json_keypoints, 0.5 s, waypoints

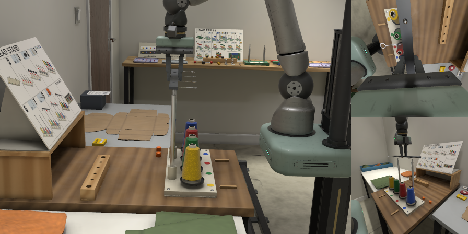R 456 159 1115, 0 0 -100, 100 -1 0, 23. Camera 442 1478 1353, 1 -96 -27, -100 -1 2
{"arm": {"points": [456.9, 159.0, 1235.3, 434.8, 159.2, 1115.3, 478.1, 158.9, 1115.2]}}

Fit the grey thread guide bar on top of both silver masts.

{"arm": {"points": [456.8, 158.9, 1216.1, 439.3, 159.0, 1096.1, 473.6, 158.8, 1096.0]}}
